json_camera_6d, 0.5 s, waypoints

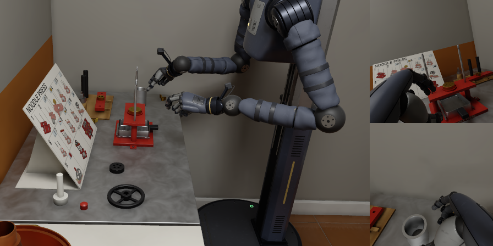R -160 -174 1828, -70 64 31, 1 -43 90, 54, tips 15 0 125, 15 94 125, 6 43 74, -10 40 66, -21 39 60. L -31 -49 1466, -60 40 70, 77 54 34, 42, tips 15 -19 125, 23 -75 126, 6 -76 125, -10 -41 66, -21 -39 60. Base. Camera 738, 9 -90 -42
{"right": {"position": [-0.160, -0.174, 1.828], "rotation": [-0.710, -0.639, -0.296, 0.005, -0.426, 0.905], "gripper": 0.054, "thumb": [0.015, 0.000, 0.125], "index": [0.015, 0.094, 0.125], "middle": [0.006, 0.043, 0.074], "ring": [-0.010, 0.040, 0.066], "little": [-0.021, 0.039, 0.060]}, "left": {"position": [-0.031, -0.049, 1.466], "rotation": [0.243, -0.738, 0.630, 0.766, 0.544, 0.343], "gripper": 0.042, "thumb": [0.015, -0.019, 0.125], "index": [0.023, -0.075, 0.126], "middle": [0.006, -0.076, 0.125], "ring": [-0.010, -0.041, 0.066], "little": [-0.021, -0.039, 0.060]}, "base": [0.000, 0.000, 0.000]}

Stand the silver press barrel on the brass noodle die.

{"right": {"position": [-0.198, -0.150, 1.838], "rotation": [-0.709, -0.640, -0.296, 0.010, -0.429, 0.903], "gripper": 0.041, "thumb": [0.015, 0.005, 0.125], "index": [0.015, 0.087, 0.126], "middle": [0.006, 0.044, 0.075], "ring": [-0.011, 0.040, 0.066], "little": [-0.021, 0.040, 0.059]}, "left": {"position": [-0.031, -0.049, 1.466], "rotation": [0.243, -0.738, 0.630, 0.766, 0.544, 0.342], "gripper": 0.042, "thumb": [0.015, -0.019, 0.125], "index": [0.024, -0.075, 0.126], "middle": [0.007, -0.076, 0.125], "ring": [-0.010, -0.041, 0.066], "little": [-0.021, -0.039, 0.060]}, "base": [0.000, 0.000, 0.000]}
